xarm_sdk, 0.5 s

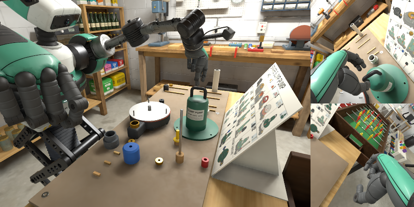R 538 -359 1125, 0 0 -100, 100 7 0, 25, tips 16 19 106, 16 74 108, 6 43 74, -10 40 66, -21 39 60. L 639 153 1043, 0 0 -100, -3 -100 0, 35, tips 15 -22 124, 24 -72 125, 6 -72 125, -10 -40 66, -21 -39 60. Base. Camera 753 -484 1254, -38 82 -43, 91 41 -3
right.set_servo_cartesian([538.3, -358.6, 1125.4, -179.9, 0.1, 94.1])
right.set_gripper_position(219)
right.move_thumb(16.5, 19.1, 106.3)
right.move_index(16.3, 74.4, 107.7)
right.move_middle(6.4, 43.4, 74.1)
right.move_ring(-9.9, 40.1, 66.0)
right.move_little(-21.0, 39.0, 59.6)
left.set_servo_cartesian([638.7, 153.0, 1043.4, 180.0, 0.2, -1.8])
left.set_gripper_position(312)
left.move_thumb(14.9, -21.8, 124.4)
left.move_index(23.7, -72.1, 125.1)
left.move_middle(6.2, -72.0, 125.0)
left.move_ring(-9.8, -40.3, 66.3)
left.move_little(-21.3, -38.9, 59.6)
base.move(0.0, 0.0, 0.0)

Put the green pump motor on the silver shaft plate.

right.set_servo_cartesian([537.7, -358.8, 1125.6, -179.9, 0.0, 94.1])
right.set_gripper_position(218)
right.move_thumb(16.3, 19.9, 106.4)
right.move_index(16.1, 74.6, 107.7)
right.move_middle(6.3, 43.4, 74.2)
right.move_ring(-9.9, 39.9, 65.5)
right.move_little(-20.6, 39.0, 59.6)
left.set_servo_cartesian([639.7, 154.4, 1039.6, 180.2, 0.1, -0.7])
left.move_thumb(15.0, -21.6, 124.4)
left.move_middle(6.2, -72.2, 125.0)
left.move_ring(-9.9, -40.4, 66.6)
left.move_little(-20.6, -39.0, 59.6)
base.move(0.0, -0.1, 0.0)
